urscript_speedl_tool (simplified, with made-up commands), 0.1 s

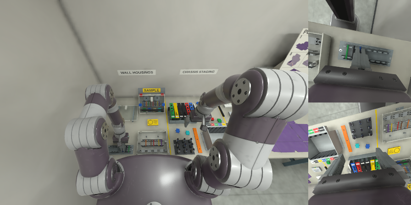R 238 591 304, 0 100 0, -100 0 0, 94. L -218 807 231, 0 91 -42, -100 -1 -2, 4. Base. Head 0 52. Camera 846, 0 78 62, 100 0 0

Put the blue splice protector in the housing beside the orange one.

right: speedl(in_tool([0.000, 0.000, 0.000, 0.00, 0.00, 0.00]), a=5)
right: rq_move(0)
left: speedl(in_tool([0.025, -0.124, -0.131, 0.00, 0.00, 0.00]), a=5)
left: rq_move(255)
set_base([0.000, 0.000, 0.00])
set_head([0.00, 0.00])
